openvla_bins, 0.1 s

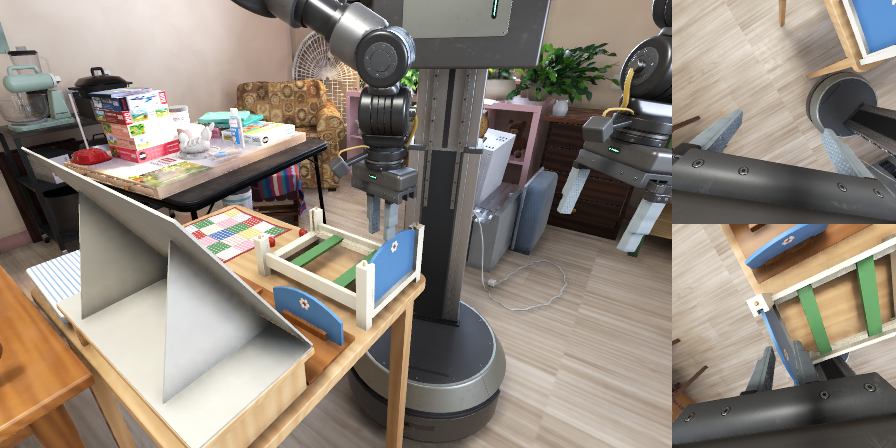R 82 10 675, 3 89 45, -64 -33 69, 26. L 380 -2 549, -14 89 43, -14 -45 88, 110. Base. Camera 491, -3 -89 -46

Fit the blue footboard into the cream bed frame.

122 131 127 129 141 134 61 128 128 128 128 128 128 255 128 128 128
